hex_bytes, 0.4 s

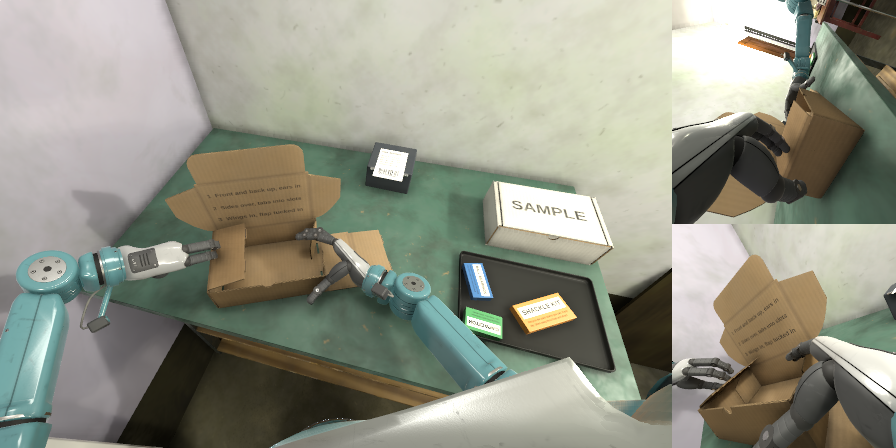R -68 553 327, -97 22 -12, -16 -17 97, 96, tips 15 -29 113, 21 110 121, 10 117 119. L -274 528 328, 26 78 57, -91 39 -11, 47, tips 15 -14 124, 20 -73 124, 4 -79 125. Base. Head -15 52. Camera 616, 0 79 62, 100 0 0

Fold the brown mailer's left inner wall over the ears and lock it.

80080080080080080000080080080080080080080080080088580598558A6E19A772E8008008008037E0802800800800800800800800800
